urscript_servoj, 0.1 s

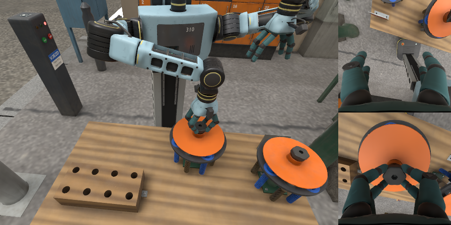R joints 107 13 -107 91 -74 77 162, 450 6 964, 0 0 -100, -2 100 0, 24, tips 19 -20 130, 19 20 130, -19 19 130, -19 -20 130. L joints 129 71 -89 121 -58 114 -33, 329 273 1162, 0 0 -100, 0 -100 0, 112, tips 19 66 131, 19 -66 131, -19 -66 131, -19 66 131. Torso joints 685. Base. Camera 845 -198 1441, -70 15 -69, 19 98 2
servoj([1.8600, 0.2326, -1.8620, 1.5811, -1.2904, 1.3502, 2.8309]) # right
rq_move(201) # right
set_thumb([0.019, -0.020, 0.130]) # right
set_index([0.019, 0.020, 0.130]) # right
set_middle([-0.019, 0.019, 0.130]) # right
set_ring([-0.019, -0.020, 0.130]) # right
servoj([2.2447, 1.2453, -1.5556, 2.1190, -1.0113, 1.9929, -0.5721]) # left
rq_move(0) # left
set_thumb([0.019, 0.066, 0.131]) # left
set_index([0.019, -0.066, 0.131]) # left
set_middle([-0.019, -0.066, 0.131]) # left
set_ring([-0.019, 0.066, 0.131]) # left
set_torso([0.685])
set_base([0.000, 0.000, 0.0000])

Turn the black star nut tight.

servoj([1.8658, 0.2304, -1.8668, 1.5815, -1.2843, 1.3468, 2.9237]) # right
rq_move(234) # right
set_thumb([0.018, -0.003, 0.123]) # right
set_index([0.019, -0.007, 0.117]) # right
set_middle([-0.019, -0.007, 0.117]) # right
set_ring([-0.019, 0.007, 0.118]) # right
servoj([2.2445, 1.2464, -1.5557, 2.1195, -1.0116, 1.9927, -0.5727]) # left
